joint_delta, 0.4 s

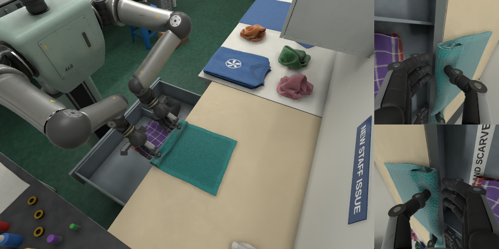R joints 90 8 -130 122 -76 -60 32, 470 -79 789, 68 3 -73, -73 2 -68, 20, tips 0 -20 144, 23 19 147, 0 17 147, -23 18 147. L joints 90 11 -130 123 -74 -60 29, 472 91 789, 67 -1 -74, 74 1 67, 22, tips 0 23 144, 23 -18 146, 0 -17 147, -23 -17 147. Torso joints 697. Base. Camera 832 -357 1592, -32 49 -81, 87 49 -4

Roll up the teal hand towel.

R515518508503535523454480t500507500i500492500m500492500r500492500 L513517505502534521457496t500502501i500506500m500506500r500506500 B500500500
